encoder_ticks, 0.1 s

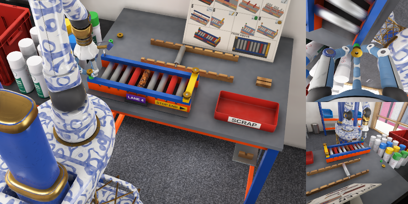R joints -45 8 -27 140 7 34 -167, 328 92 104, -1 -1 -100, -100 1 1, 24, tips 0 -20 146, 17 10 145, -18 10 145. Torso joints 539. Base. Camera -529 -518 1077, 61 25 -75, 36 -93 -1
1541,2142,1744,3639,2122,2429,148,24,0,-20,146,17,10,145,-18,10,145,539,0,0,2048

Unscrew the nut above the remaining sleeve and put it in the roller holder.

1532,2102,1739,3624,2086,2478,184,9,0,-11,142,7,2,140,-9,3,140,539,0,0,2048
